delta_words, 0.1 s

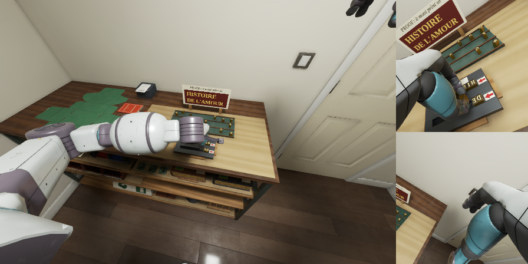R 395 44 406, 0 100 0, 20 0 98, 119, tips 21 -14 152, 30 130 154, 6 130 155. L 21 550 422, 1 100 1, -16 1 -99, 2, tips 21 -42 153, 24 -74 154, 9 -55 79. Base. Head 12 47. Camera 626, 0 74 68, 100 0 0

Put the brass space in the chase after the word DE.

R up 1 tipaway 0 L left 1 down 5 near 2 tipnear 1 close 2t502489497i502510497m500500500 B500500500
